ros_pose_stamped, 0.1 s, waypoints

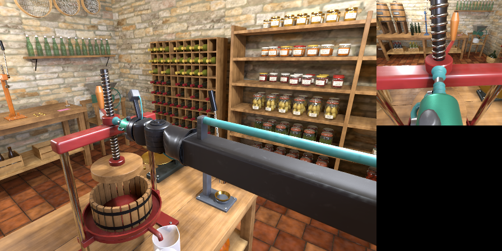R 994 855 1219, 74 67 2, 64 -73 24, 0. Camera 354 717 1403, 94 -12 -32, -13 -99 -2
pose: {position: {x: 0.9935, y: 0.8549, z: 1.2189}, orientation: {x: -0.617, y: -0.327, z: -0.694, w: 0.174}}
gripper: {position: 0.0000}

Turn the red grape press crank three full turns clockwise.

pose: {position: {x: 0.9854, y: 0.8698, z: 1.2187}, orientation: {x: -0.661, y: -0.228, z: -0.711, w: 0.074}}
